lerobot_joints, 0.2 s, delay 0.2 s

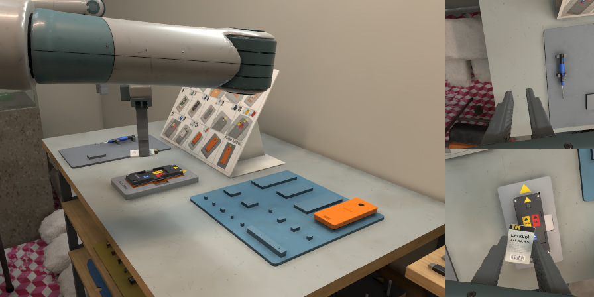R joints 82 44 -84 122 -95 93 -55, 508 -193 86, 0 0 -100, -73 -68 0, 42. L joints 98 25 -97 71 98 -88 -159, 733 172 158, 0 -1 -100, -41 -91 1, 23. Torso joints 707. Base. Camera -183 -811 402, 82 47 -33, 50 -87 0
{"right_j1.pos": 82.1, "right_j2.pos": 44.0, "right_j3.pos": -83.9, "right_j4.pos": 121.7, "right_j5.pos": -94.6, "right_j6.pos": 93.4, "right_j7.pos": -55.5, "right_grip.pos": 33, "left_j1.pos": 97.7, "left_j2.pos": 25.1, "left_j3.pos": -96.9, "left_j4.pos": 71.1, "left_j5.pos": 97.9, "left_j6.pos": -88.5, "left_j7.pos": -158.9, "left_grip.pos": 18, "t1.pos": 706.6, "forward.pos": 0.0, "left.pos": 0.0, "turn_left.pos": 0.0}

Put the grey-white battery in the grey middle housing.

{"right_j1.pos": 79.3, "right_j2.pos": 48.4, "right_j3.pos": -86.0, "right_j4.pos": 122.9, "right_j5.pos": -98.5, "right_j6.pos": 90.7, "right_j7.pos": -78.7, "right_grip.pos": 31, "left_j1.pos": 97.7, "left_j2.pos": 25.1, "left_j3.pos": -96.9, "left_j4.pos": 71.0, "left_j5.pos": 97.9, "left_j6.pos": -88.4, "left_j7.pos": -159.0, "left_grip.pos": 18, "t1.pos": 706.8, "forward.pos": 0.0, "left.pos": 0.0, "turn_left.pos": 0.0}
